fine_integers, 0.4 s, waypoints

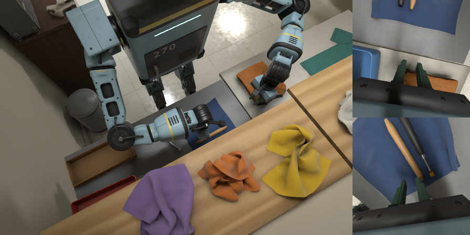R 360 -36 64, 1 0 -100, 95 -32 1, 24. L 354 262 100, 0 -20 -98, -100 1 0, 25. Base. Camera 610 -234 1045, -35 13 -93, 47 88 -6
36001,-3598,6361,25463,18335,67,2393,35367,26180,9957,20977,-21276,2158,2471,0,0,0

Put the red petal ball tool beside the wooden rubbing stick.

31977,-12739,6540,28796,12329,-1,2393,35362,26178,9968,20982,-21280,2151,2471,-20,0,0
